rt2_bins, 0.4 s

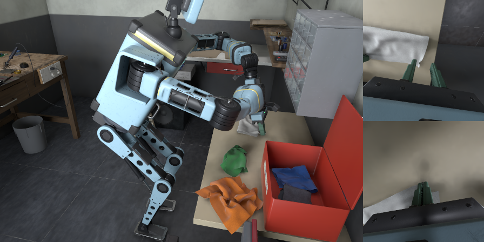R 568 -17 15, 29 0 -96, -23 -97 -7, 2. L 521 223 75, 23 -11 -97, 19 98 -7, 36. Base. Camera 430 -1146 672, -19 85 -49, 97 22 0

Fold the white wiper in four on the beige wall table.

0 125 128 132 127 127 132 255 128 128 128 128 128 128 172 128 128 128
